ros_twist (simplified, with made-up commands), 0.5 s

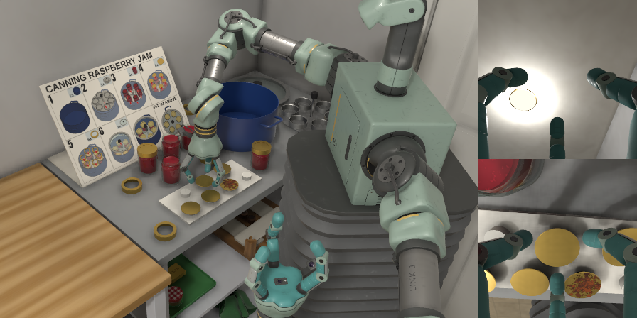R 403 -222 38, 0 0 -100, -96 -29 0, 61, tips 0 -38 146, 34 19 147, -33 19 146. L 301 391 394, 0 0 100, 12 -99 0, 72, tips 0 44 146, 38 -22 147, -38 -22 147. Base. Camera 441 919 926, -9 -81 -58, -100 8 6

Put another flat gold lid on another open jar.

right_twist: {linear: {x: 0.000, y: 0.000, z: -0.013}, angular: {x: 0.00, y: 0.00, z: 0.00}}
right_gripper: {position: 0.051}
right_thumb: {thumb_x: 0.000, thumb_y: 0.008, thumb_z: 0.000}
right_index: {index_x: -0.010, index_y: -0.007, index_z: 0.001}
right_middle: {middle_x: 0.008, middle_y: -0.004, middle_z: 0.000}
left_twist: {linear: {x: 0.000, y: 0.000, z: 0.000}, angular: {x: 0.00, y: 0.00, z: 0.00}}
left_gripper: {position: 0.072}
left_thumb: {thumb_x: 0.000, thumb_y: 0.000, thumb_z: 0.000}
left_index: {index_x: 0.000, index_y: 0.000, index_z: 0.000}
left_middle: {middle_x: 0.000, middle_y: 0.000, middle_z: 0.000}
cmd_vel: {linear: {x: 0.000, y: 0.000}, angular: {z: 0.000}}
